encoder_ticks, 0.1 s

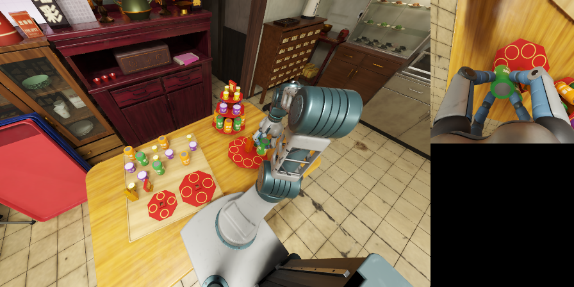R joints 81 -40 -4 129 0 55 -21, 291 -346 959, 0 0 -100, 94 -35 0, 46, tips 0 -32 157, 32 0 157, 0 33 157, -33 0 157. Torso joints 579. Base. Camera 5 124 1545, 54 -32 -78, -51 -86 0
2972,1598,2005,3512,2045,2675,1809,46,0,-32,157,32,0,157,0,33,157,-33,0,157,579,0,0,2048

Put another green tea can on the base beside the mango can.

2993,1580,2072,3538,2045,2583,1827,31,0,-23,154,18,0,151,0,17,151,-17,0,151,579,0,0,2048
